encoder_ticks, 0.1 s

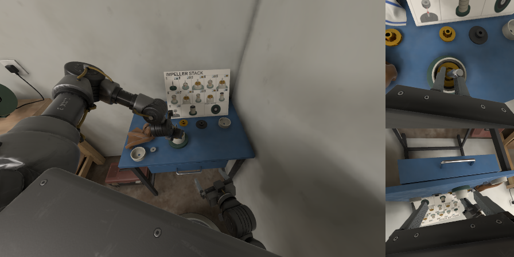R joints -24 -1 -32 130 -5 -49 -13, 346 19 870, 67 57 -47, -65 76 0, 110. L joints 89 38 -119 120 -52 -47 -21, 526 245 872, 55 -3 -84, -4 -100 0, 21. Torso joints 765. Base. Head 18 50. Camera 123 24 1456, 61 20 -77, 31 -95 0
1771,2042,1683,3529,1991,1490,1904,110,3056,2483,691,3409,1456,1513,1813,21,765,0,0,2048,2252,2617

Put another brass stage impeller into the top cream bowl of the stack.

1771,2042,1683,3529,1992,1490,1904,110,3056,2483,691,3412,1455,1511,1816,32,765,0,0,2048,2253,2617
